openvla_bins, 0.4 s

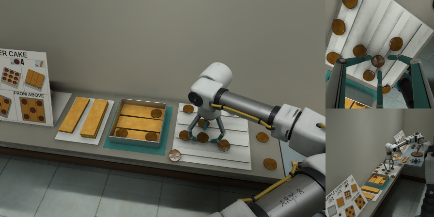R 158 103 919, 2 65 76, -15 76 -64, 57, tips 0 -35 199, 30 17 199, -30 18 199. Base. Camera 1610, -2 -64 -77

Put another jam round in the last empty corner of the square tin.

129 134 135 128 128 128 73 128 131 128 125 126 128 131 126 128 128 128 128
